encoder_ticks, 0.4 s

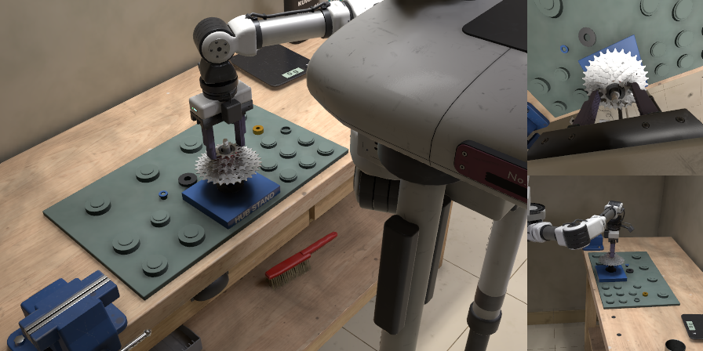R joints 65 103 -79 125 107 -91 71, 624 0 142, 0 1 -100, -16 -99 -1, 57. Torso joints 662. Base. Camera -149 628 840, 57 -54 -62, -71 -70 -6
2782,3215,1145,3465,3260,1012,2854,57,662,0,0,2048

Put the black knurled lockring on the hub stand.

2782,3221,1159,3459,3273,1002,2852,66,662,0,0,2048
